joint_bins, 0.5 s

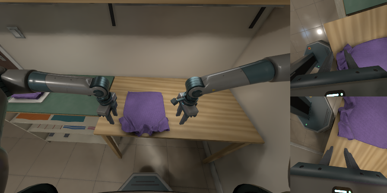R joints 101 42 -123 128 -100 65 -15, 465 -208 125, 0 0 -100, 98 17 0, 46. L joints 87 44 -105 127 78 -78 -15, 466 189 125, 1 0 -100, 98 -17 1, 46. Torso joints 770. Base. Head 0 48. Camera 134 0 693, 67 0 -74, 0 -100 0

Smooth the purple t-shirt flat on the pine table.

101 89 131 125 95 128 179 81 109 104 117 130 97 133 165 81 128 128 128 128 128 128
